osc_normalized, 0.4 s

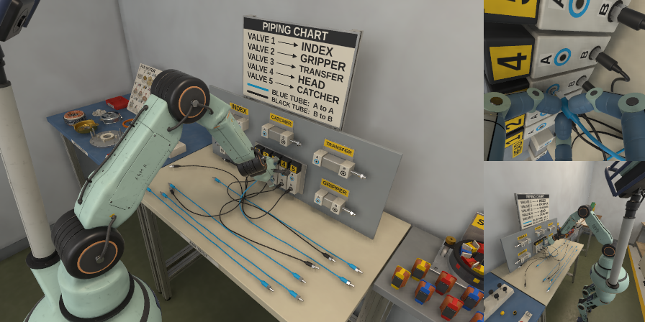R 647 27 116, 73 25 -64, -68 23 -69, 10, tips 0 -12 132, 11 7 132, -13 6 132. Base. Camera -125 -561 799, 61 58 -55, 69 -72 0

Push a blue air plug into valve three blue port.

[0.028, -0.003, 0.003, 0.002, -0.111, -0.042, 1.00, 0.000, 0.020, -0.017, 0.011, -0.013, 0.005, -0.013, -0.001, 0.017, 0.000, 0.000, 0.000]
